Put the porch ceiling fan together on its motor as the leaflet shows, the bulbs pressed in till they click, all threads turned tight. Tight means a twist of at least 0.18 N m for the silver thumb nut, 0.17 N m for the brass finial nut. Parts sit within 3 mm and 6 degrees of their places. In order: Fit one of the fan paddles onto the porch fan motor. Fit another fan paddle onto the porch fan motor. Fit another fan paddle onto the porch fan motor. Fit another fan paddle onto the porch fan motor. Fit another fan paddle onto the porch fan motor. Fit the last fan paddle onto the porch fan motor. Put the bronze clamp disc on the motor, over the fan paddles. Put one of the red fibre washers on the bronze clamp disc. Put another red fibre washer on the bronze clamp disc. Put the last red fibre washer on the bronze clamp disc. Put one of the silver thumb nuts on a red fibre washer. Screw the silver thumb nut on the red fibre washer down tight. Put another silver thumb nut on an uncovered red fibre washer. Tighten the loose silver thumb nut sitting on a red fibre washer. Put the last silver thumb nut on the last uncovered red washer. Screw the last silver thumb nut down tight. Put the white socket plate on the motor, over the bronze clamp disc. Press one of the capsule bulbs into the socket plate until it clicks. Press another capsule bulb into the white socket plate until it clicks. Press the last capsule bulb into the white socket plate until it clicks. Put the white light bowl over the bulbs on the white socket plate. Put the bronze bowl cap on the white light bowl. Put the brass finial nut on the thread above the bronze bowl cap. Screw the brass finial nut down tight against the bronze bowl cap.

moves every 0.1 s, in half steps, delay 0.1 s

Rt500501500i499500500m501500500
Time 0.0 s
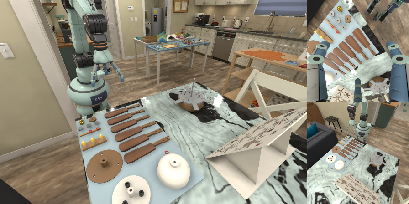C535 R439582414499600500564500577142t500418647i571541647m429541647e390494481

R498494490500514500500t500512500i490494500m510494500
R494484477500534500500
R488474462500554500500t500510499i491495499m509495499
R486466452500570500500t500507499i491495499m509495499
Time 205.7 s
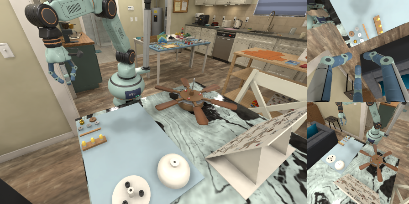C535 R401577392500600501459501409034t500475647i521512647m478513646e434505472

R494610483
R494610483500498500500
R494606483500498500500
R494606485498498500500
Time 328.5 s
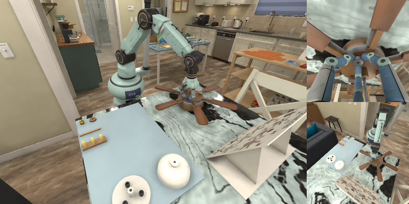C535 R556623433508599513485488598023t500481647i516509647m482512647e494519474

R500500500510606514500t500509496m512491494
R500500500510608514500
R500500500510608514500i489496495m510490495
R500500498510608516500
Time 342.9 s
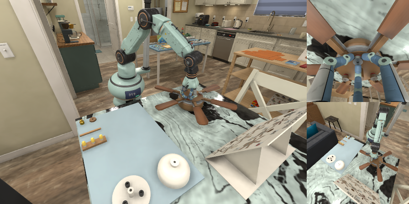C535 R556623434508599514458491590024t500481647i517510646m482511647e494519474

R500502500507596513500t500504498i495497497m509494497
R500500500508604515500t500506497i491496495m513492495
R500500500510606514500t500507497i489497495
R500500500510608514500i488498495
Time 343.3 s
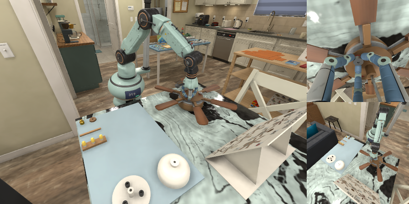C535 R556623433508599513525485596021t500482646i517507646m483511647e494519474

R500500500510606514500t500507497i487498495
R500500500510608514500m510492495
R500500498510610516500i486499494
R501500498510608516500
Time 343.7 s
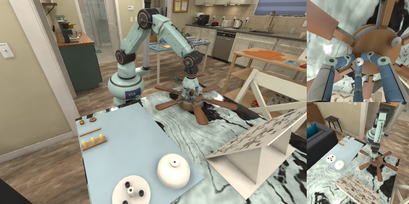C535 R556623434508599513588487545021t500483646i518507646m484511646e494518474

R502500500510606514500
R501498498510606514500
R501498498510608514500i485500494m508492496
R501500498510608514500
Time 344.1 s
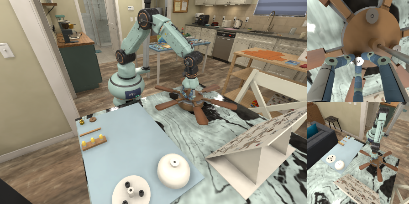C535 R556623434507599514594498466021t500483646i518507647m485510646e494519474

R500500498510608514500
R500500498510608514500
R499498496510608514500m509495496
R499498496510608514500
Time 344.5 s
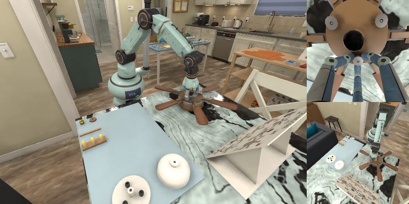C535 R556623434508599514538510408021t500482647i517508646m484508646e494519474

R499500496510608514500
R500500498510608514500i487497494m510498497
R500500498510608514500
R498500499510606514500
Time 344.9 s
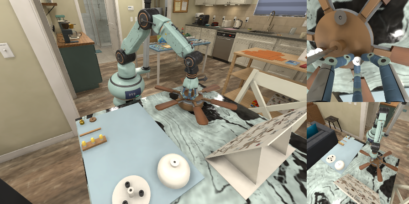C535 R556623434508599514458516411021t500481647i516509646m483508646e494519474

R498500499510608516500
R498500499510610516500i489497496m512497495
R498500499508608515500
R498498499508608515500
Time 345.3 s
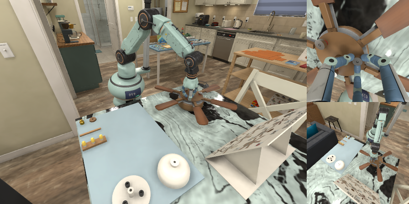C535 R556623434508599514405511471021t500481647i515509645m483508647e494519474

R498498499510608514500
R498500499510600514500
R498500500506560509500t500508496i491496496m513497494
R498500500501522504500
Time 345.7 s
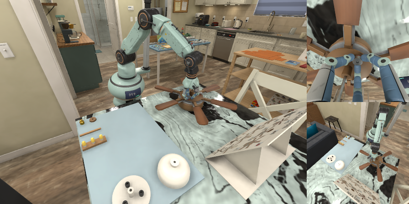C535 R556623433508599514413500549021t500482646i514509645m482509647e494519474

R498500500500504500500
hold
hold
R498500500500498500500t500506497i493497497m510497495
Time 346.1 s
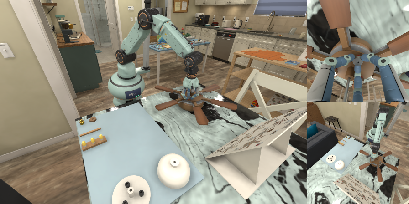C535 R556623433508599513418499557021t500482646i514509645m483510647e494519474

R498500500500496500500t500502499i498499499m504499499
R498498500501492498500t500499500i501501500m499501500
R498498499501482496500t500497500i503502500m497502500
R500498498499448490500t500496500i504502500m496502500
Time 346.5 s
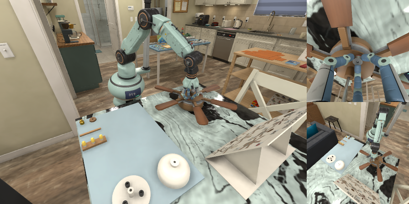C535 R556623433508599514416499554023t500481646i515510645m481510647e494519474

R500498500498412484500i503502500
R500498500493398481500t500497500i502501501m498501500
R500498498491394482500i502501501
R500500500489394482500t500498500i503501501
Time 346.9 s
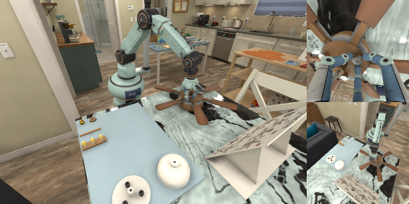C535 R556622433510598517401511492031t500477646i519512646m478512647e494519473

R500502500489392480500
R500500500489394480500
R500498500489396482500
R500500500489394482500
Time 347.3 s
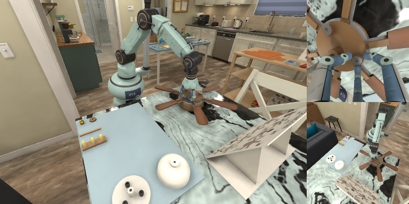C535 R556622433510598517441520422034t500475646i521513646m478512647e493519473

R500500500489396482500
R500500500489394482500
R500500500489394482500
R500500500489394480500
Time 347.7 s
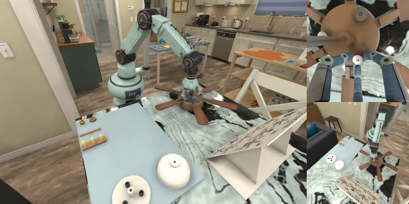C535 R556622433509598518518516403034t500475646i521513646m478512647e494519473

R500500500489394480500
R500500500487394483500
R500500500487394483500
R500500500489394482500
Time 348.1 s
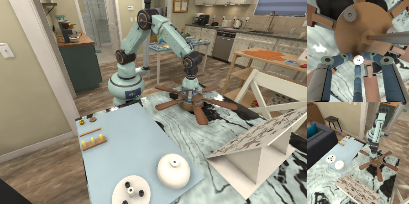C535 R556622433510598517584501446034t500475646i521513646m478512647e493519473

R500500500489394482500
R500500500489394482500
R500500500489394482500
R500500500489394482500
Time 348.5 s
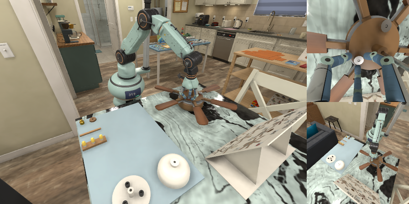C535 R556622433510598518596486524034t500475646i521513646m478512647e494519473

R500500500489394480500
R500500500489394480500
R500500500487394483500
R502500500487394483500
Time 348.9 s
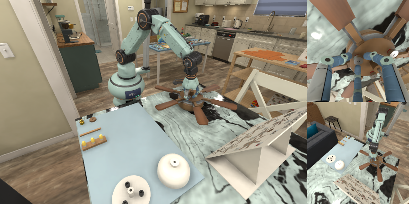C535 R556622433510598518546480586034t500475646i521513646m478512647e493519473

R502502501487394483500
R500502502484394486500
R500502500484402487500
R500502500490440494500
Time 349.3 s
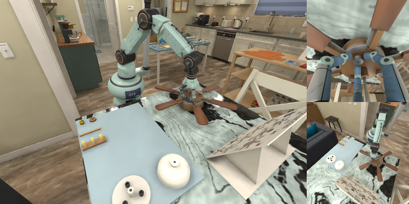C535 R556623433508599515468489594034t500475646i521513646m478512647e494519474

R500502500496480499500
hold
hold
R499500502500502500500t500505500i496498500m506497499
R499500502502506500500t500509500
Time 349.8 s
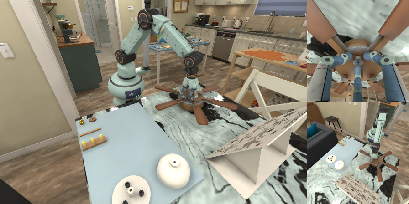C535 R556623433507599513451492587034t500475646i521513646m478512647e494519474

R500500500502514501500t500504500i496497500
R500500498503528503500t500504500i496497500m502499500
R500500500504554507500t500499500i496497500m500499500
R500500500507578511500t500501499i499499499m502498499
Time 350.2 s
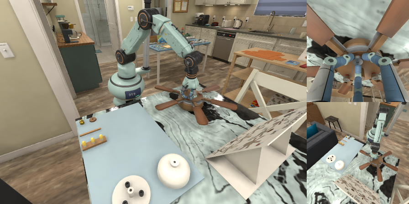C535 R556623434508599514462490592024t500481647i517510647m482511647e494519474

R500500500507594513500t500504498i495498497m507495497
R500500500508602515500t500506497i493497496m508494496
R500500500510606514500t500506498m508494496
R500500498510606514500i492497497m508494496
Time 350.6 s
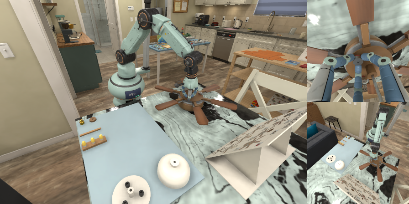C535 R556623434508599513530485594022t500482646i516508646m483511647e494518474

R500500498510606514500
R500500500510608514500
R500498500510606514500i491497496m506493497
R500500498510606516500
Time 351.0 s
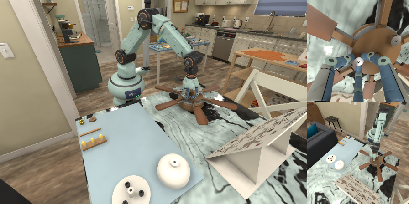C535 R556623434508599513590487542021t500483646i517508647m485511646e494518474

R500500498510606516500
R500500498510608514500
R500500498510606514500i490498496m504494498
R500500498510606514500
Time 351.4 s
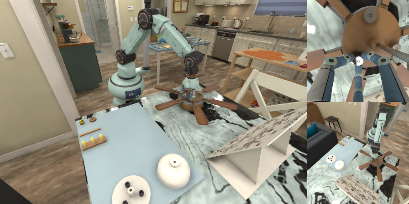C535 R556623434508599514593498463021t500482646i518507647m485511646e494519474

R500500498510608514500
R500500498510608514500
R498500499510606514500
R498500499510606514500t500507497i490499496m503496499
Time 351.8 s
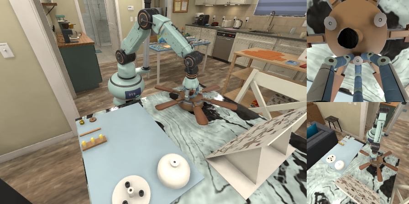C535 R556623434508599514537510407021t500481647i517507646m485510646e494519474

R500500500510608516500
R500500500510606516500
R498500499508608515500
R498500499508606515500t501506497i494501498m501496499
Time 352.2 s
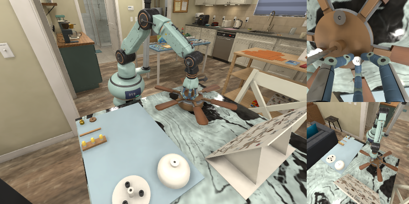C535 R556623434507599514457516411021t500481647i517507646m485510646e494519474

R500500498510608514500i493501498
R500500498510608514500t501507497m502494499
R498500500510608514500i494501498m502493498
R498500500508606515500i495499498m504494497
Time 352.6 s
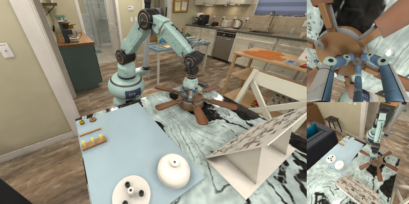C535 R556623433507599514405511472021t500481647i515508645m483510647e494519474

R498500500508606515500t501508497i493499498m505493497
R500500500507600513500t501507497i495499498m505494497
R500500500506562509500t500506497i496501499m502495498
R500500500503522503500m502492498
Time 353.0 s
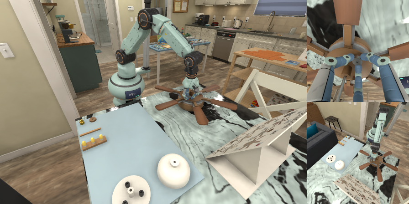C535 R556623433508599513412500548021t500481646i516506645m484512647e494519474

Rt500506497i495501498m503490497
Rt500507498i494499498m505491497
Rt500505498i495499498m505495497
R500500500500498500500t500502499i498500499m502499499
Rt500499500i501501500m499501500
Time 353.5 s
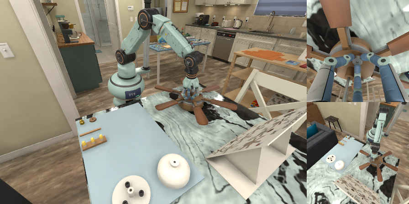C535 R556623433507599514417499556021t500482646i516508645m482509647e494519474

R500498500501494498500t500497500i503502500m497502500
R498498500501484496500t500496500i504502500m496502500
R498498499499448490500
R500498498496412484500t500497500i503502501
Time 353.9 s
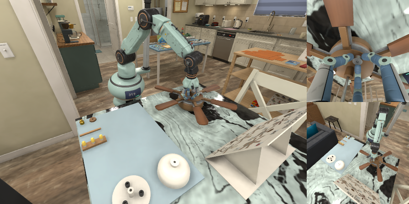C535 R556623433508599515414500551027t500479646i518509645m480511647e494519474

R500498500493398481500i502502501
R500498500491394480500
R500500500489392480500t500499500
R500500500489396482500i501501500
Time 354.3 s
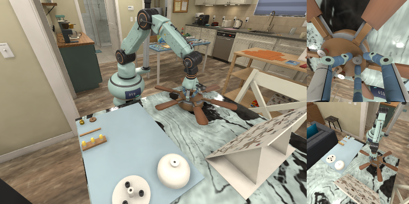C535 R556622433510598517403513480033t500476646i521511646m478512647e493519473

R500500500489394482500
R500500500489394482500
R500500500489394482500
R500500500489394482500
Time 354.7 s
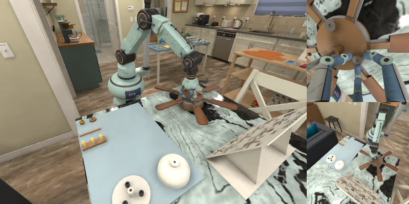C535 R556622433510598517450520416034t500475646i522512646m478512647e493519473

R500500500489394482500
R500500500489392480500
R502500500489394480500
R500500500489394482500
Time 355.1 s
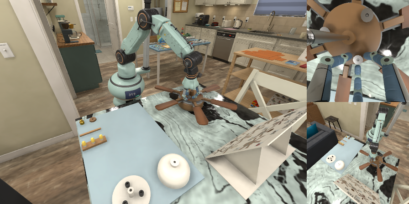C535 R556622434510598517530514406034t500475646i522512646m478512647e493519473

R500500500489394482500
R500500500489394482500
R500500500487394481500
R500500500487394481500
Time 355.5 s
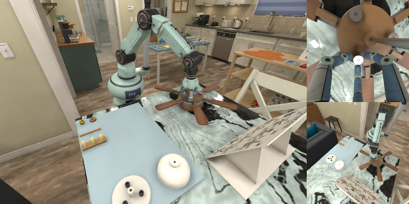C535 R556622433510598518590499456034t500475646i522512646m478512647e494519473

R500500500489394482500
R500500500489394482500
R500502500487394483500
R500502500484394486500
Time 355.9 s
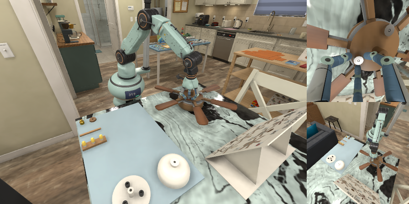C535 R556622433510598518592484535034t500475646i522512646m478512647e493519473

R500502502481394490500
R501502504480394495500
R503502505475392500500
R503500503472398505500
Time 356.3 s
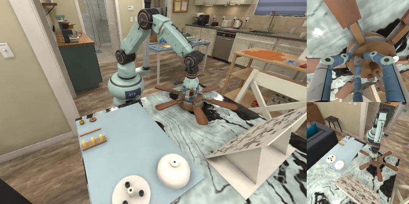C535 R556623434506599512536487592034t500475646i522512646m478512647e494519475

R503498503481436507500
hold
hold
hold
